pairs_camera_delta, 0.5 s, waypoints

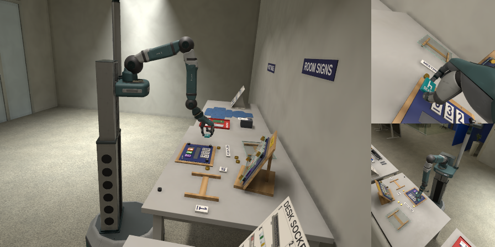R 143 74 1613, -3 93 37, 98 11 -17, 19, tips 14 23 124, 15 70 125, 6 44 67. Base. Camera 606, 5 -96 -28

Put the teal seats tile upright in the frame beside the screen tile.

position x=-94 y=+55 z=-22 rotation rx=-1.9 ry=+2.7 rz=+1.8 grip=-15 thumb thumb_x=+0 thumb_y=+5 thumb_z=-1 index index_x=+0 index_y=-4 index_z=-1 middle middle_x=+0 middle_y=+0 middle_z=+0
